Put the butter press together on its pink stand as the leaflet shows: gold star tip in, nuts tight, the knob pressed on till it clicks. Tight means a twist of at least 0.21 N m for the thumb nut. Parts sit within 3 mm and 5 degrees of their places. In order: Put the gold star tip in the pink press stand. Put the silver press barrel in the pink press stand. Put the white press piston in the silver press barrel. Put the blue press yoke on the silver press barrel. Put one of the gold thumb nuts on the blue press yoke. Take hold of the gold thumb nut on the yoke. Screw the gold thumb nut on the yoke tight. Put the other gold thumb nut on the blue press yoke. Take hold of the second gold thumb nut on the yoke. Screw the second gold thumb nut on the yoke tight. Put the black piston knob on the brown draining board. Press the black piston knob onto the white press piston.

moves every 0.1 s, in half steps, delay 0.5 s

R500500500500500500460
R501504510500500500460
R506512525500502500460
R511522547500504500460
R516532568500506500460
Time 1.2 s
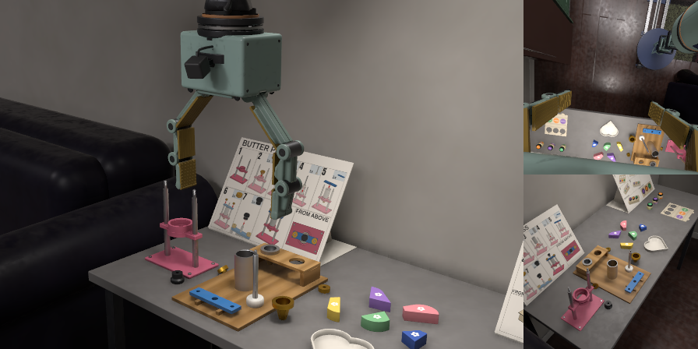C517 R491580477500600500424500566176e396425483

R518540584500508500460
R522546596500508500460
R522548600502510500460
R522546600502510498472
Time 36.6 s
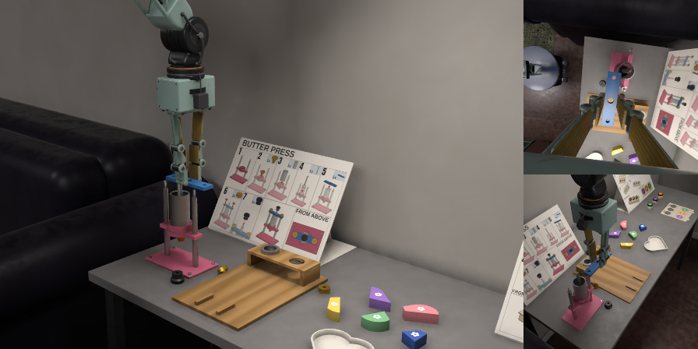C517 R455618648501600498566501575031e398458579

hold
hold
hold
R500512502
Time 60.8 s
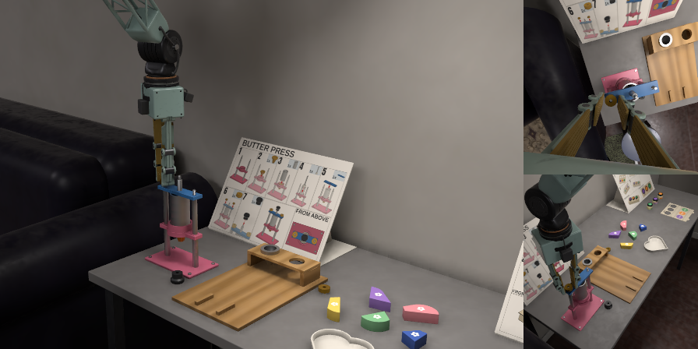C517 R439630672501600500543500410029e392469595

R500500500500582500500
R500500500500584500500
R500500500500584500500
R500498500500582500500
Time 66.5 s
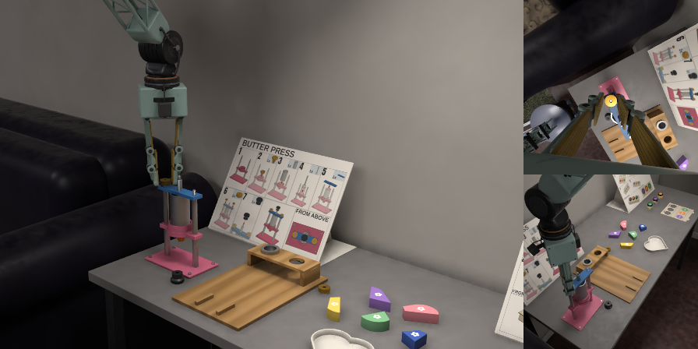C517 R439630672500600500595500531036e392469595

R500500500500416500500
R500500502500418500500
R500500500500418500500
R500500500498418500500
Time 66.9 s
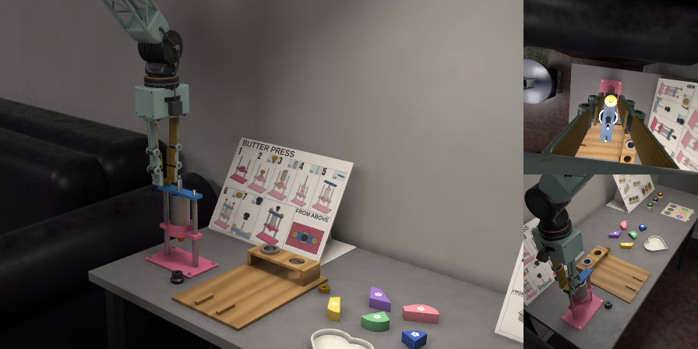C517 R439630672500600500561500580036e392469595

R500500500498416500500
R500500502500416500500
R500500500500416500500
R500500500500416500500
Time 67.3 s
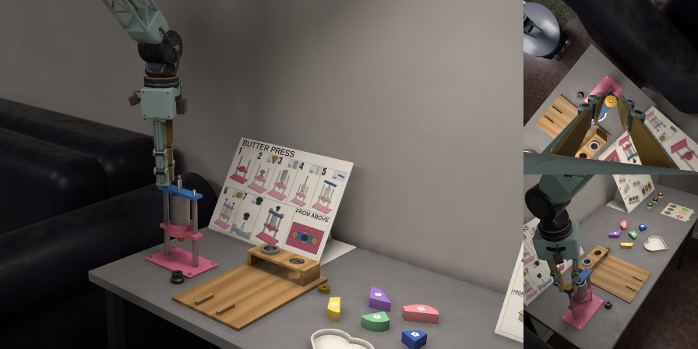C517 R439630672500600500497500600036e392469595

R500500500500416500500
R500500500500418500500
R500500500500418500500
R500500500500416500500
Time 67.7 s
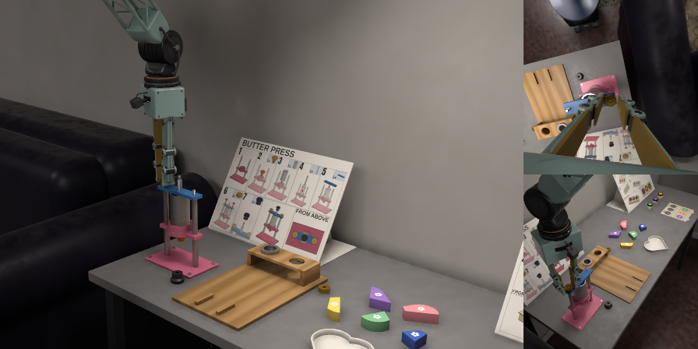C517 R439630672500600500441500581036e392469595

R500500500500416500500
R500498500500418500500
R500500500498418500500
R500500500498416500500
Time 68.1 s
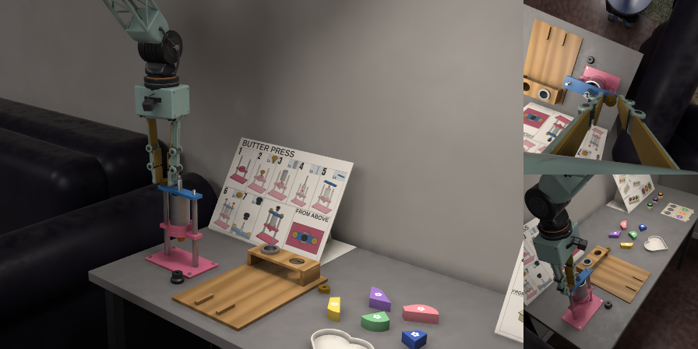C517 R439630672500600500408500540036e392469595

R500500500500416500500
R500500500500416500500
R500500498500418500500
R500500500500418500500
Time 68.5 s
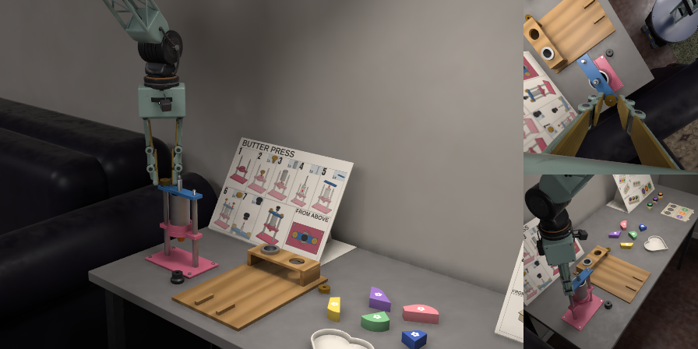C517 R439630672500600500402500481036e392469595

R500500500500416500500
R500498500500416500500
R500502500500418500500
R500500500500418500500
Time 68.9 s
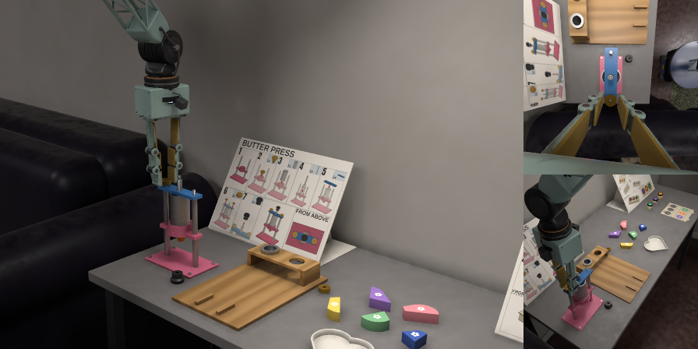C517 R439630672500600500436500423036e392469595

R500500500500416500500
R500500500500432500500
R500500500500462500500
hold
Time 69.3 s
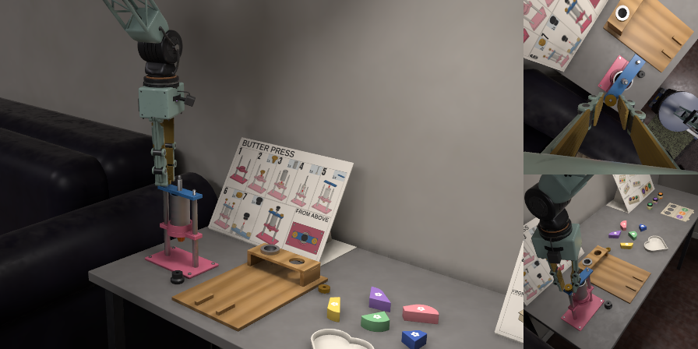C517 R439630672500600500484500401036e392469595

hold
R500500500500502500464
hold
hold
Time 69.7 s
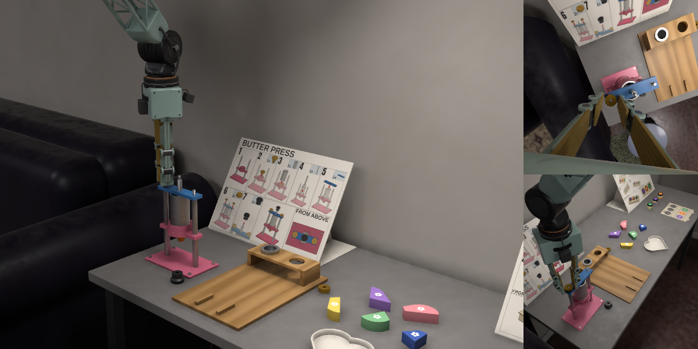C517 R439630672501600500539500408036e392469595

hold
R500500500500504500500
R500500500500530500500
R500500500500562500500
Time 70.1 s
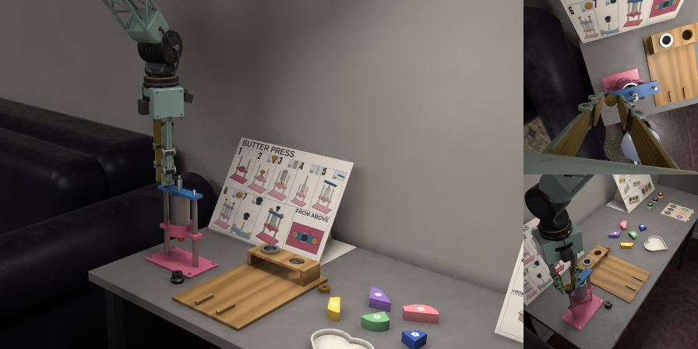C517 R439630672501600500544500410036e392469595

R500500500500580500500
R500500500500584500500
R500500500500584500500
R500500500500584500500
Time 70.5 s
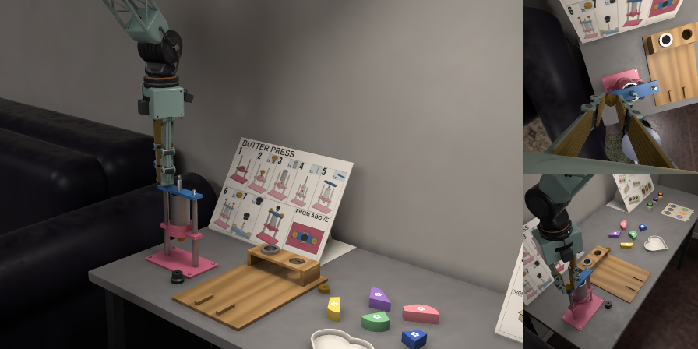C517 R439630672501600500541500409028e392469595

R500500500500584500500
R500500500500584500500
R500500500500584500500
R500500500500584500500
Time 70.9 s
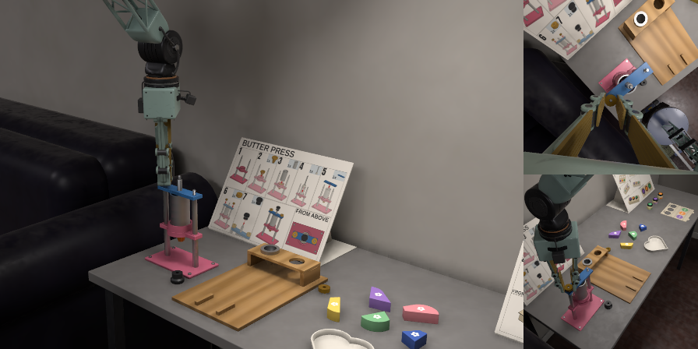C517 R439630672500600500493500400028e392469595

R500500500500582500500
R500500498500584500500
R500500498500584500500
R500500498500584500500
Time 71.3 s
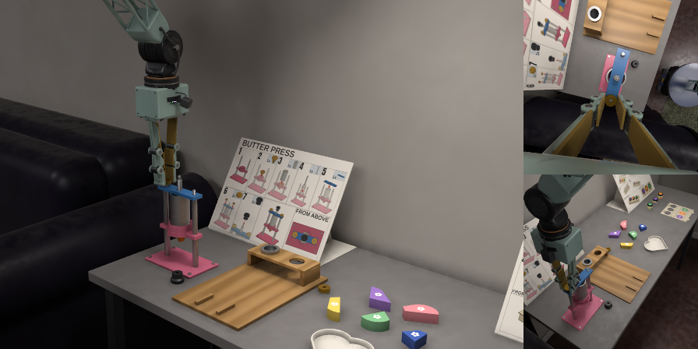C517 R439630672500600499437500422028e392469596

R500500498500584500500
R500500498500584500500
R498500498500582500500
R498500500500582500500
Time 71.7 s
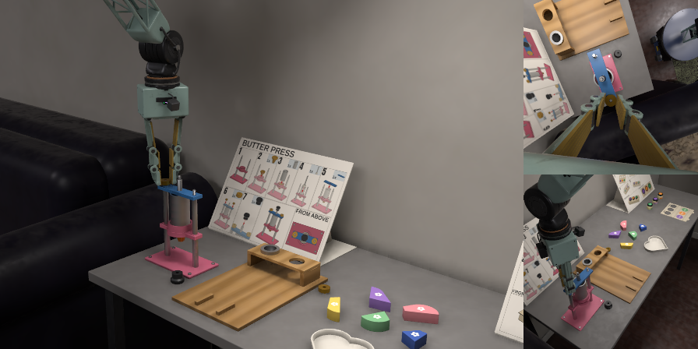C517 R439630672500600499404500471028e392469596

R498498500500584500500
R500498500500584500500
R500498500500584500500
R498498500500584500500
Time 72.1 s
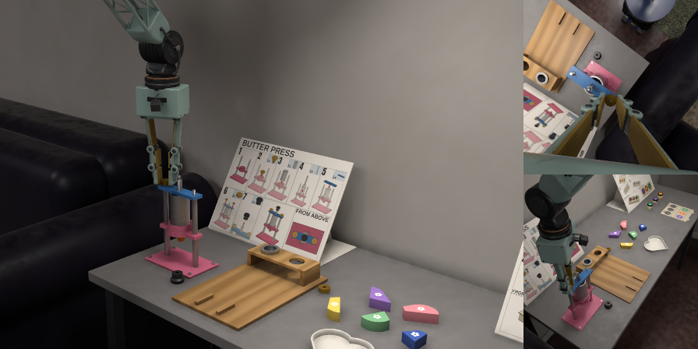C517 R439630672500600500408500538028e392469595

R498498500500584500500
R498498500500582500500
R498498500500582502500
R498498500500584502500
